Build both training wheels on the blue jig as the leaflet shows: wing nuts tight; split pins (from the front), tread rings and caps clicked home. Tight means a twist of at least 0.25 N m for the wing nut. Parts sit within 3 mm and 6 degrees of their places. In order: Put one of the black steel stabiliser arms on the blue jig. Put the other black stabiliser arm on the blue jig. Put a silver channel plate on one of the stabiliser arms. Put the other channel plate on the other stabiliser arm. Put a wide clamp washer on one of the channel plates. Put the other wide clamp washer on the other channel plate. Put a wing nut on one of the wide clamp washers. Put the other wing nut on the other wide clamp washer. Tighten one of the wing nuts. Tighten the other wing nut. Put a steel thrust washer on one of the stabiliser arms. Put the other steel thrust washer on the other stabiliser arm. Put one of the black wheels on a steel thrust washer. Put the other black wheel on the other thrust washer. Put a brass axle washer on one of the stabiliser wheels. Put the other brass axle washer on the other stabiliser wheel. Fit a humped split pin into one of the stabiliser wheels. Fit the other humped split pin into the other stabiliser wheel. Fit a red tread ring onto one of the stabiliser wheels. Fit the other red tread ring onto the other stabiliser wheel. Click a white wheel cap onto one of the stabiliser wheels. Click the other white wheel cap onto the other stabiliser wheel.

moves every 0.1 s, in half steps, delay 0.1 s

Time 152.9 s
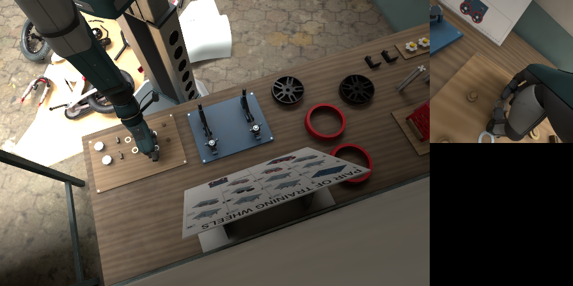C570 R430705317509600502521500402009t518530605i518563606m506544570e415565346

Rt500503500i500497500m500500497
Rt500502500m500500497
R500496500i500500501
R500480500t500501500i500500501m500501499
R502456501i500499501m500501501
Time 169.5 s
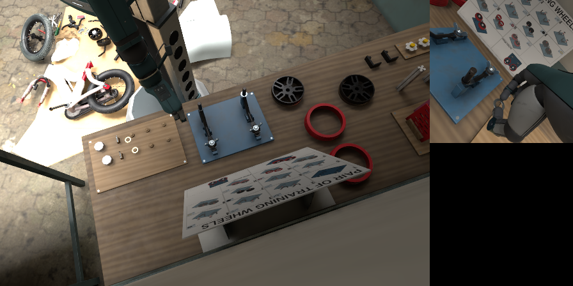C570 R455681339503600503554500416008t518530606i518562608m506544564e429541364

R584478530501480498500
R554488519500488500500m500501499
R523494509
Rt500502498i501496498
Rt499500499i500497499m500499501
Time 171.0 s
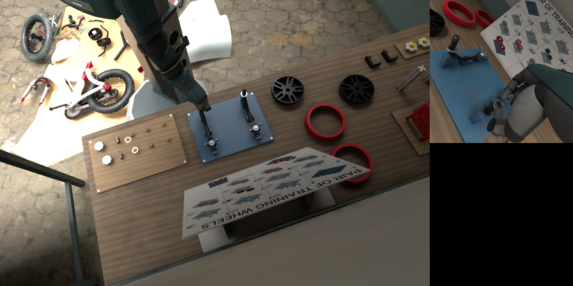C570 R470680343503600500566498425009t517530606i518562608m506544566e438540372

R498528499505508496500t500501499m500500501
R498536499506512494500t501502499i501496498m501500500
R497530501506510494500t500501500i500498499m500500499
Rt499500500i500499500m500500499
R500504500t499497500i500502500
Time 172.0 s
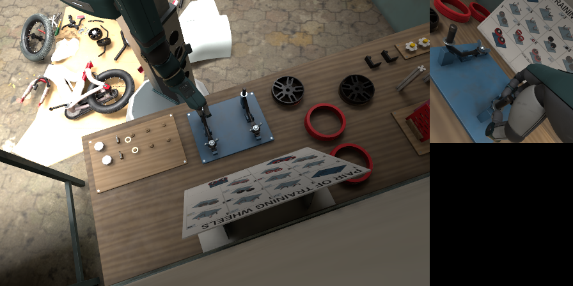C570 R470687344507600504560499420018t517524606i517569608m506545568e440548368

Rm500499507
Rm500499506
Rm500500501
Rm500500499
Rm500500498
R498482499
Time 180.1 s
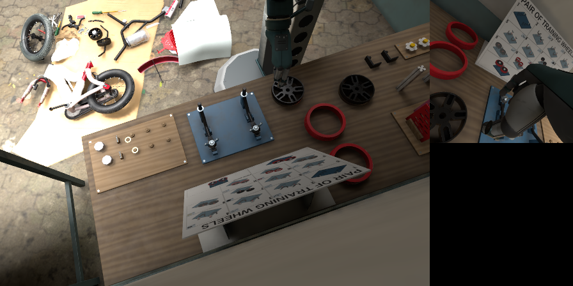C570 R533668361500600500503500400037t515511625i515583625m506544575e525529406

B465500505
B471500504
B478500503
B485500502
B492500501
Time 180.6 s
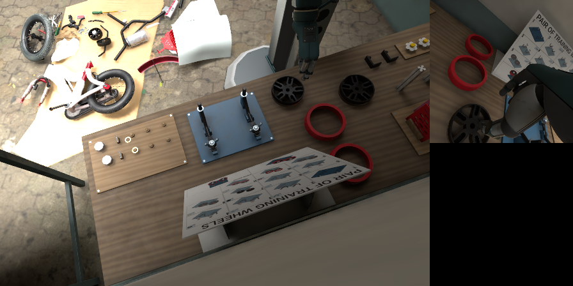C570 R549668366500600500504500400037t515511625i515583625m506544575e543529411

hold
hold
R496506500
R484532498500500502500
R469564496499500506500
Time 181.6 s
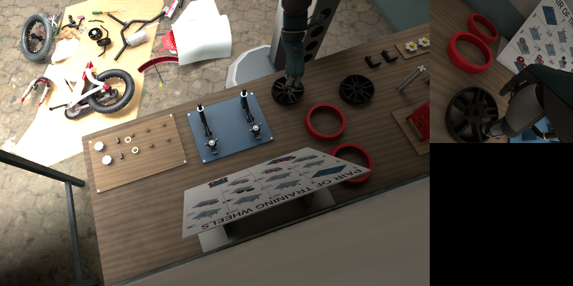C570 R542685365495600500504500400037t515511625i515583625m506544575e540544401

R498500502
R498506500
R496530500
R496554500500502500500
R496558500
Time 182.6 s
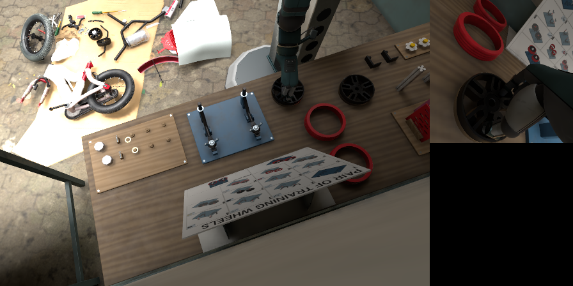C570 R541700365495600500503500400037t515511625i515583625m506544575e539559395

hold
Rt500505500i500495500
hold
Rt500505500i500495500
Rt500504500i500495500
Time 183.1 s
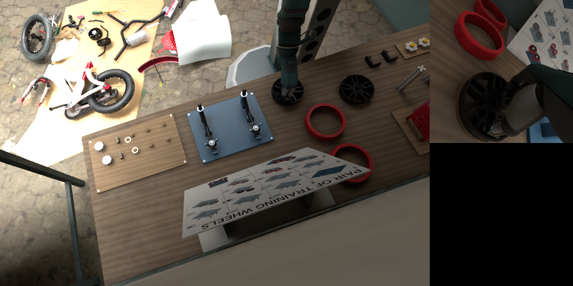C570 R541701365495600500503500400031t515515625i515578626m506544575e539560395

Rt500504500i500495500
Rt500504500i500495500
Rt500501500i500498500m500500499
Rt500504499i500495499m500500498
Rt500505499i501494499m500500497
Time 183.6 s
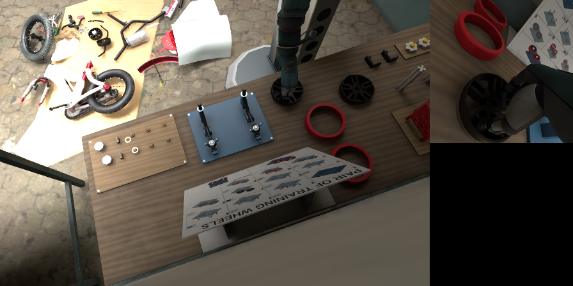C570 R541701365495600500503500400025t516519625i515573626m506544574e539559395

Rt500503499i500497499m500500497
Rt500504499i500496499m500500497
Rm500500497
Rt500505500m500500497
Rt500506500i501495500m500500497
Rt500507499i501494499m500500497
Ri501493499
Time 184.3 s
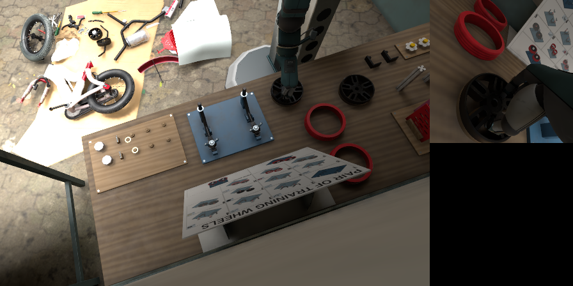C570 R541701365495600500503500400024t515520624i515573625m506544568e539560395

R502500500t500507499i500492499m500501498
Rm500501498
Rt500508499
Ri501492499m500500499
Rt500509499m500500499
R498476500i501491499
R496434500t500510498i501491498m500500499
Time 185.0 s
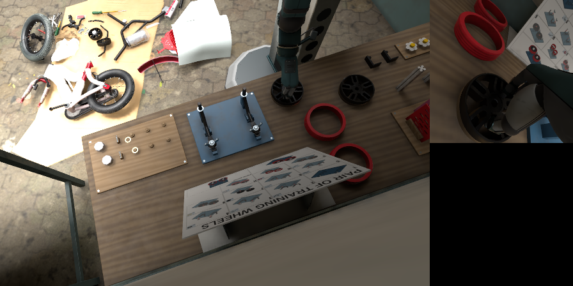C570 R541701365495600500503500400023t515520624i515572626m506545564e539560395

R488404498500504500500t501510498i501490498
R477396495500506500500t501511498
R460404489500510500500
R441416483500514500500
R425432477500518500500
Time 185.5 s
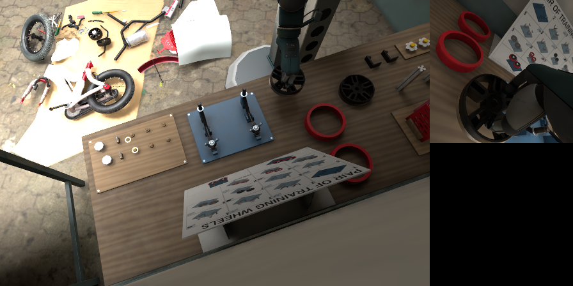C570 R536679364495600500499500400023t515521624i515572625m506545563e536539405

R410450475500520500500
R402468472502522500500
R396484471502522500500
R394494471500522500500
R392498471498522500500
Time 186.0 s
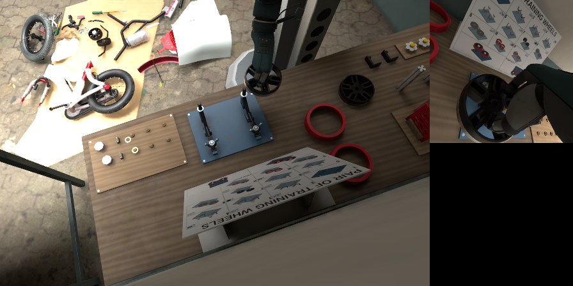C570 R514667357495600502481501402023t515521624i515572625m506545563e525531412

R392498471500520500500
R392498471500518502500
R392500473500518502500
R392500473500518500500
R400508474500516500500
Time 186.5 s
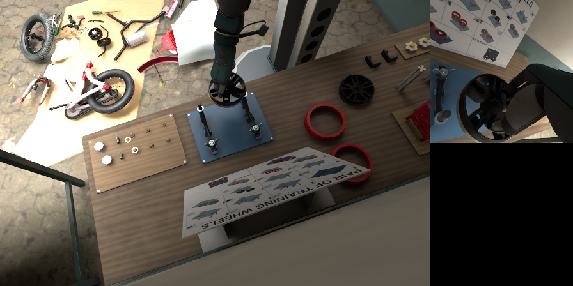C570 R487667350496600502464501407023t515521624i515572625m506545563e513536413

R410524477498512502500
R437528484498508502500
R471518494
R492504499
hold
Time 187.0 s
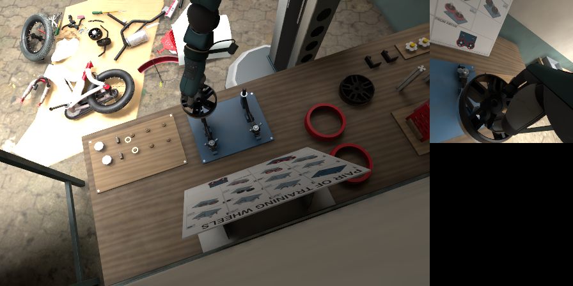C570 R468672345496600503455501411023t515521624i515572625m506545563e504544411

hold
R500500504493510495500
R501502506489520491500
R501504506491516493500
R500506502498506496500
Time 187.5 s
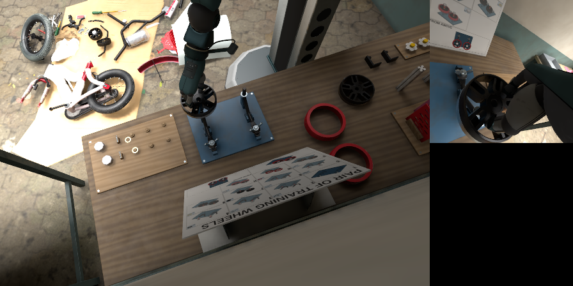C570 R468672345499600499449498414023t515521624i515572625m506545563e504544412

R500510500
R500512500
R500518500
R502526500
R502532502
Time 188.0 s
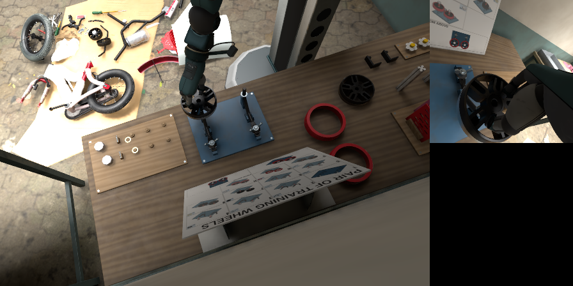C570 R468675345501600498446498416023t515521624i515572625m506545563e503547411

R500532502t500507499i501492499
R500520502t500502500i500497500
Rt500498500i500501500
Rt500496500i500503500
Rt500495500i500505500
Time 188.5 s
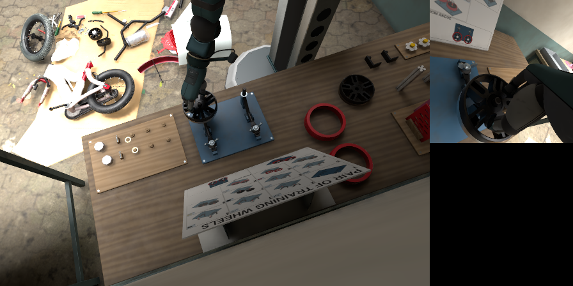C570 R468681345501600498446498416024t515520624i514573626m506545563e502551409

R500500500t500494500i501506500m500499505
Rt500496500i501505499m500500506
Rt500498500i500502500m500500506
Rm500500506
Ri500499500m500499505
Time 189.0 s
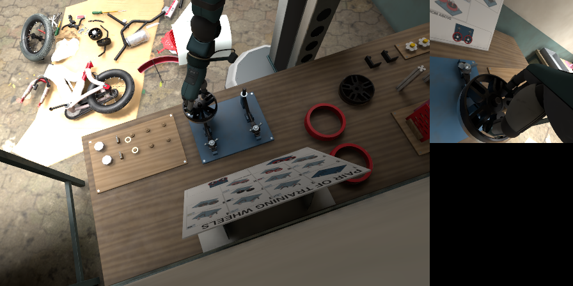C570 R468681345501600498446498416034t515514624i515580625m506544569e502551409

hold
hold
R500474500
R504450501t500497500i500503500
R529440504500496500500
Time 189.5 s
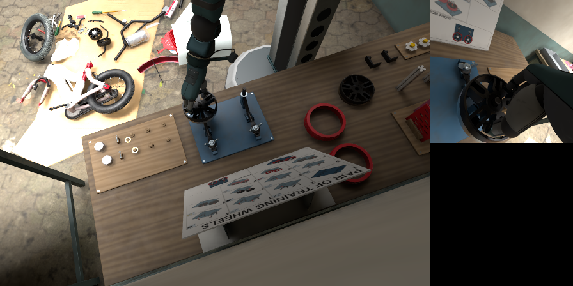C570 R468679345501600498446498416033t515514624i515579625m506543574e502550409

R560450509500490500500
R586470511500486500500i500501500
R600488512500484498500
R606498513502484498500
R606500513502482498500
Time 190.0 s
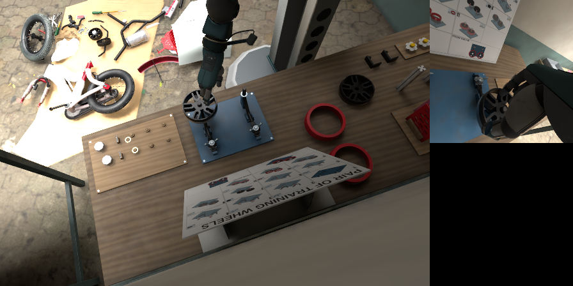C570 R484669348501600497454498411037t515511624i515582625m506543574e511538412

R609500515500482498500
R608500513500480498500
R608500513500480498500
R610500512502478498500
R611500514502478498500
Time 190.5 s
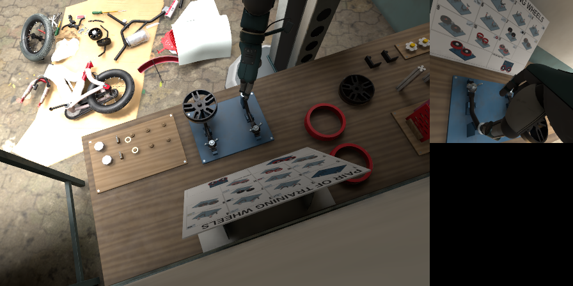C570 R511669351502600498470498405037t515511624i515582625m506543574e524534410

R610500512500478498500
R611500514500478498500
R611500514500476498500
R610500512500476498500
R611500514502476498500
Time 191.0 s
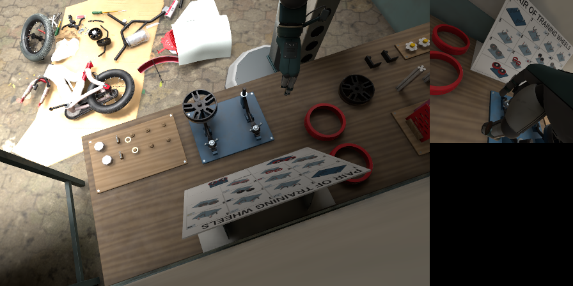C570 R539669354503600498490499401037t515511624i515582625m506543574e538532409

R611500514502476498500
R611500514500476498500
R611500514500476498500
R613500514502476498500
R611500516502476498500
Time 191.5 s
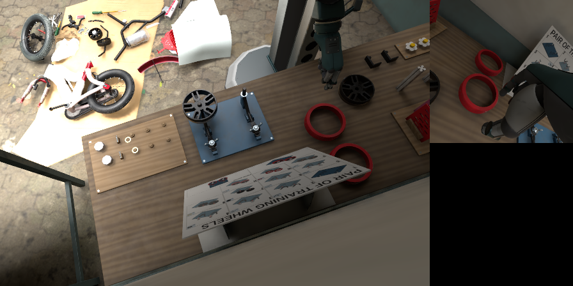C570 R566669358504600500512499401037t515511624i515582625m506543574e553532410

R611504516500476498500
R605520515500478498500
R595542514502480500500
R568568510500486500500
R541582507500492498500
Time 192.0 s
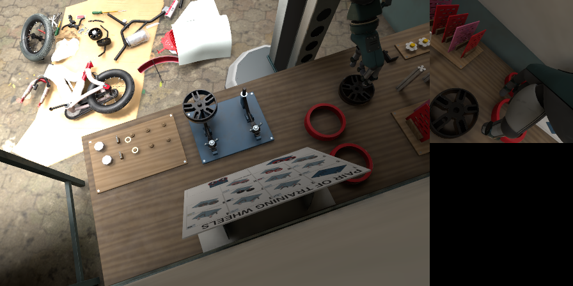C570 R593673361504600502532500405037t515511624i515582625m506543574e568537411

R519560506
hold
hold
hold
R502530502
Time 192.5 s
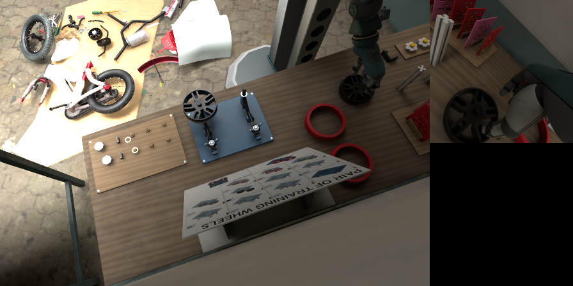C570 R598685362505600502535500406037t515511624i515582625m506543574e573547406

R502558504
R503562506
R502548504
R500538502
R498530500
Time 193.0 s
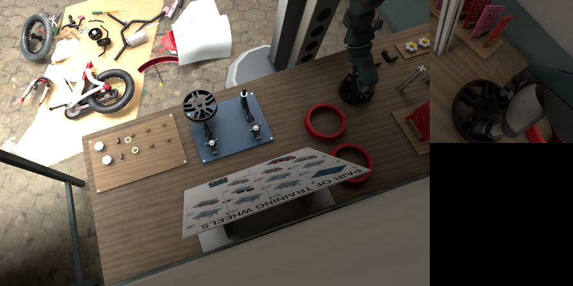C570 R599696363505600502535500406037t515511624i515582625m506543574e576557403

R498518500
hold
hold
Rt500505500i500495500
hold
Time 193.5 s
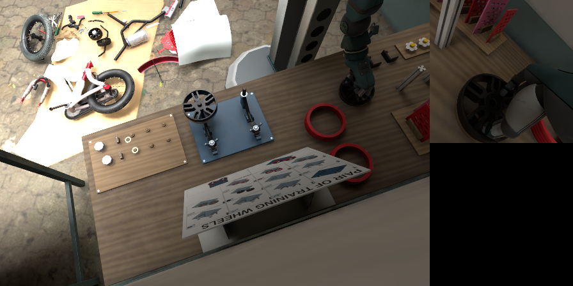C570 R599700362505600502535500406037t515511624i515582625m506543574e576561401

Rt500505500i500495500
Rt500504500i500495500
Rt500504500i500495500
Rt500504500i500495500
Rt500501500i500499500
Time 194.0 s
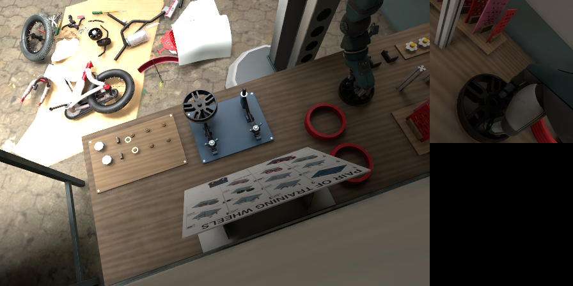C570 R599700362505600502535500406027t515517625i515574626m506543574e576561401

Rt500504499i500495499m500500499
Rt501507499i501493499m500500497
Rt500504499i500496499
Rt500504500i500496500m500500497
Rm500500497
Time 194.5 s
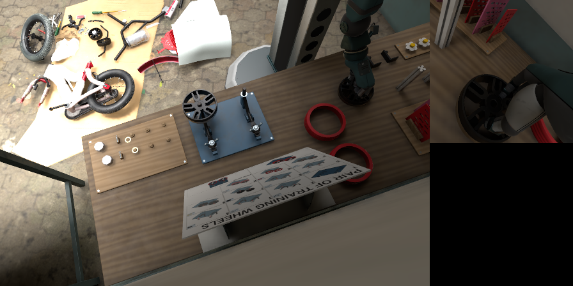C570 R599700363505600502535500406024t515519624i515572625m507543571e576561401

hold
Rt500506499i501494499m500501498
hold
R500494500t500507499
R498456500m500500499
R492414499i500493499
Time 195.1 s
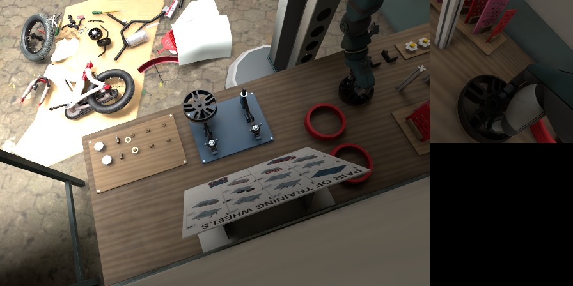C570 R599699363505600502535500406024t515519624i515572626m507544568e576561401

R476394499500504500500t501507499i501493499m500500499
R458398499500508500500t501508499i501492499m500500498
R435414496500514500500t501509498i501491498
R416434492502520500500t501510498i501490498m500501497
R400458492502524500500
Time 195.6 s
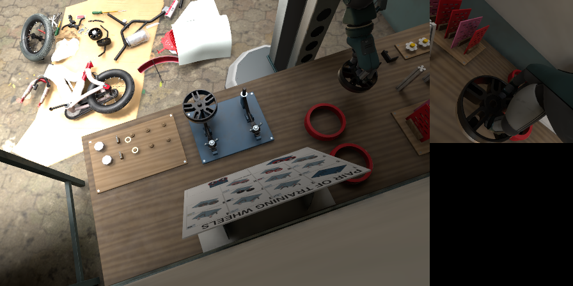C570 R588675362505600501528499404023t515520624i515571626m507544565e568539409

R390476492500526500500
R386490490500526500500m500500499
R384496490500526502500
R384500490500526502500
R382498493500528500500
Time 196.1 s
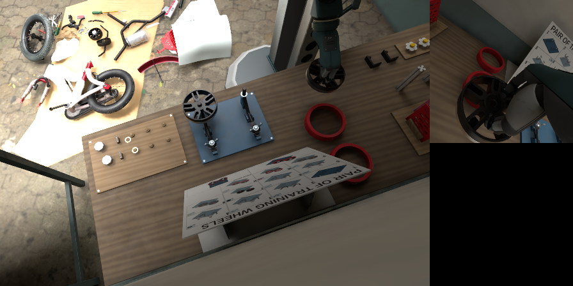C570 R561671360506600500505500400023t515520624i515571625m507545563e552533409

R382498491500528500500
R380498491500528502500
R380498491500528502500
R382498493500528500500
R382500493500526500500
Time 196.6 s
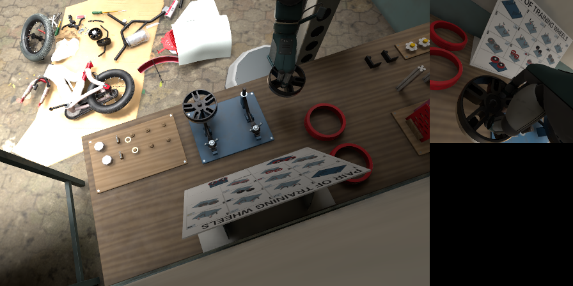C570 R532670358506600499480500402023t515520624i515571625m507545563e535532409

R382500493500526502500
R384504494500524502500
R397506495498522502500
R433506498
hold
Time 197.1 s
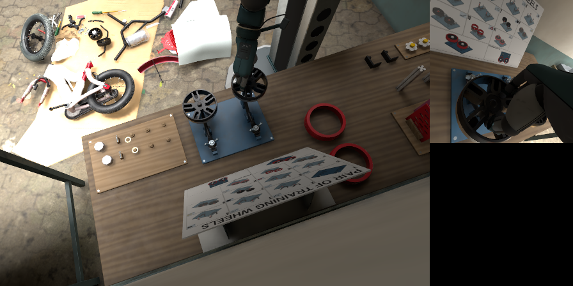C570 R504671356505600498459500409023t515520624i515571625m507545563e520535411

hold
hold
hold
R498500500
R498500500
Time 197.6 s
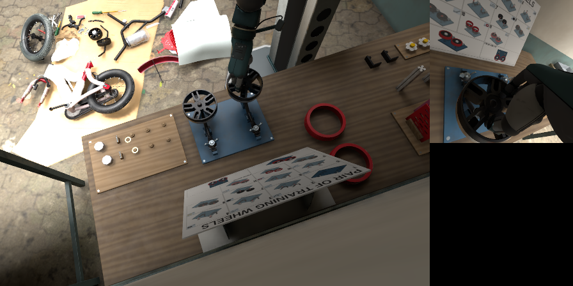C570 R503671357505600497459500409023t515520624i515571625m507545563e518535411

hold
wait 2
R502502502495512493500
R502504504488522485500
R502504504491518489500
R500506502
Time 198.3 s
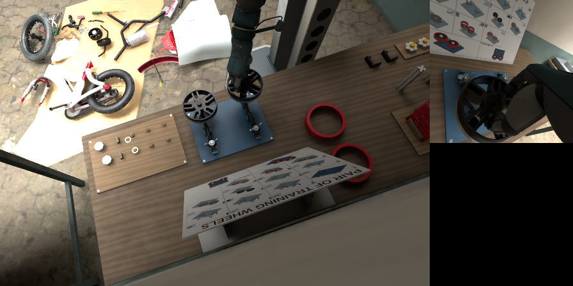C570 R503672357509599493452498412023t515520624i515571625m507545563e518536411

R500508500
R500512500
R500520500
R500526502
R500530502
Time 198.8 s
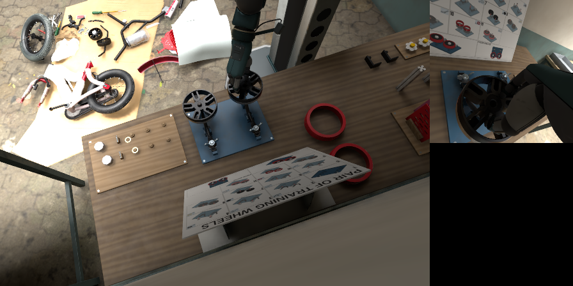C570 R503675357511599491449498414023t515520624i515571625m507545563e517539409

R500532502t500507499i501492498
R500520500t500502500i500497500
Rt500499500i500501500
R502500502t500497500i500503500
Rt500495500i500505500
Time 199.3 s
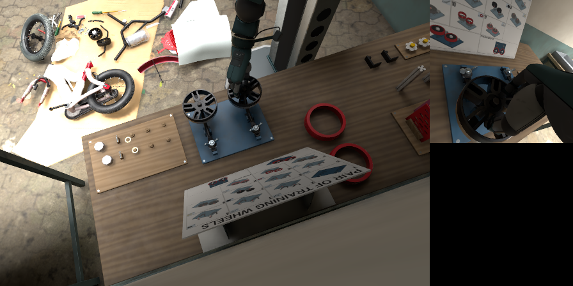C570 R503681357511599491449498414025t515519624i515572626m507545563e516544406

Rt500493500i500507500m500499505
Rt500497500i500506500m500499506
Ri500503500m500500506
Ri500500499m500500506
Ri500499500m500500505
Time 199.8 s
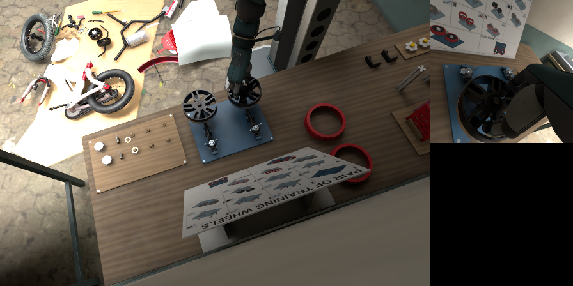C570 R504681357511599491449498414034t515514624i515580626m507544569e516544406

hold
Rm500500502
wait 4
R500498500
hold
hold
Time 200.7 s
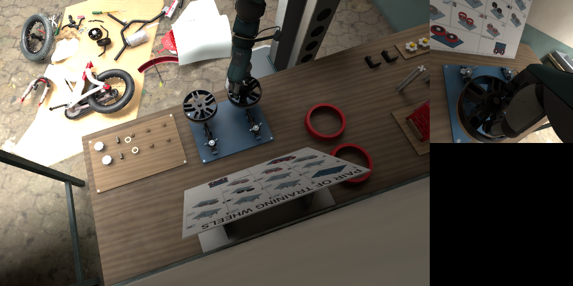C570 R503681357511599491449498414033t515514624i515580626m507544574e516544406

R500500500
hold
R500486500
R500462500
R500456500
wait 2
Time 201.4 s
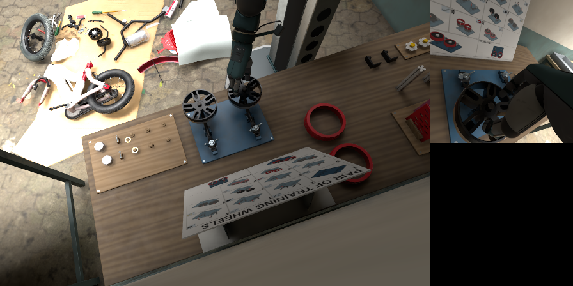C570 R503675357511599491449498414033t515514624i515580626m507544574e517539409

hold
hold
Ri500501500
Rt500494501i500508501
R500498500t500485501i500517500
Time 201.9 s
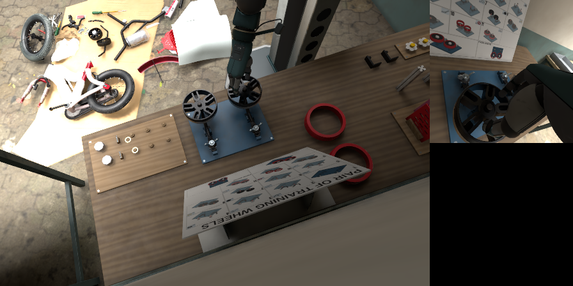C570 R504674357511599491449498414033t515514624i515580626m507544574e517538409

Rt500478499i500522498
Rt500481498i500517497
Rt500488498
hold
hold
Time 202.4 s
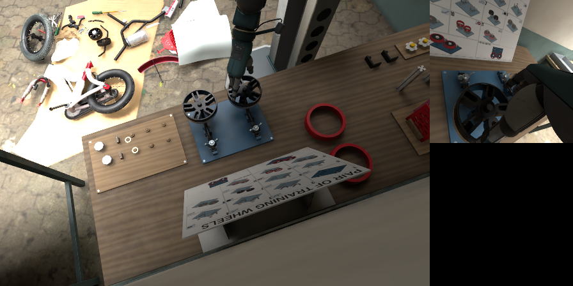C570 R504674357511599491449498414071t515489623i515605624m507544574e517538409

hold
hold
R466496482500504502500t500505501i500490502
R431494464502508502500t500511501i500482498
R412496455502510502500t500514501i500484496
R409498453502508502500t500512497i500487486
